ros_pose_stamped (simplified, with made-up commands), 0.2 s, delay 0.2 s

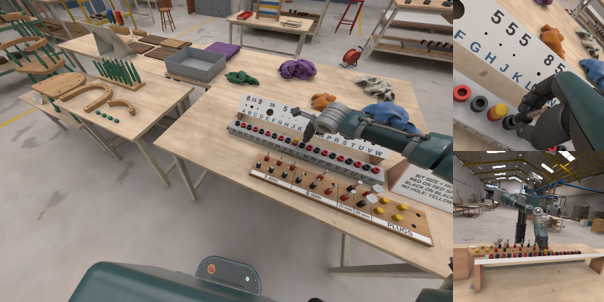R 647 -223 108, 1 0 -100, 97 -25 1, 11, tips 15 32 124, 24 58 125, 6 57 125, -10 43 56, -22 42 51. Base. Camera 127 12 612, 59 13 -79, 22 -98 0
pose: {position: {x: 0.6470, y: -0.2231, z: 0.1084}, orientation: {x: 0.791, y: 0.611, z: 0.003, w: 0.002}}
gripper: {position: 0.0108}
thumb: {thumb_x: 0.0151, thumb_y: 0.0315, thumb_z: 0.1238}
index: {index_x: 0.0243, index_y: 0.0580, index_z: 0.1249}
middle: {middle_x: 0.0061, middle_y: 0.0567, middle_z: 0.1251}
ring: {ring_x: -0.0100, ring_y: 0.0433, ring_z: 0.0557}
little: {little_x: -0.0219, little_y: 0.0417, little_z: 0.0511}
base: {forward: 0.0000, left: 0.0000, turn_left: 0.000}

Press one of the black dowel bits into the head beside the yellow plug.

pose: {position: {x: 0.6467, y: -0.2220, z: 0.1010}, orientation: {x: 0.791, y: 0.611, z: -0.008, w: 0.024}}
gripper: {position: 0.0000}
thumb: {thumb_x: 0.0171, thumb_y: 0.0560, thumb_z: 0.1148}
index: {index_x: 0.0212, index_y: 0.0451, index_z: 0.1200}
middle: {middle_x: 0.0054, middle_y: 0.0436, middle_z: 0.1191}
ring: {ring_x: -0.0101, ring_y: 0.0436, ring_z: 0.0556}
little: {little_x: -0.0212, little_y: 0.0410, little_z: 0.0520}
